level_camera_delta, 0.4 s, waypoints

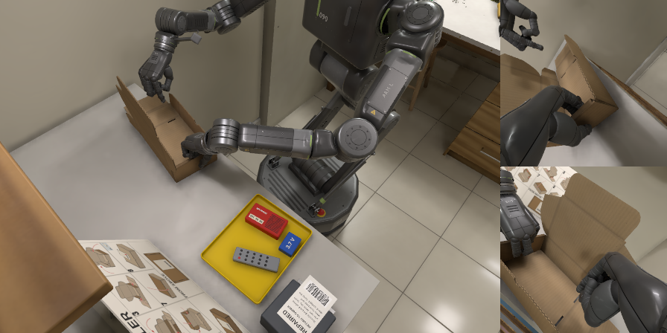R -258 706 760, 2 97 -26, -50 -21 -84, 0, tips 21 44 80, 17 48 124, 6 44 75, -10 40 66, -22 39 60. L -142 801 591, -18 97 -14, 62 0 -79, 3, tips 14 -39 124, 24 -57 125, 5 -57 123, -10 -43 54, -22 -42 51. Base. Camera 1664, 1 81 58, 100 -1 0

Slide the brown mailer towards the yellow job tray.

R500501500t500500500i499500500m500500500r500500500l500500500 L505506453501517499497t505466482i496515494m500512494r500501502l501500500 B500500500
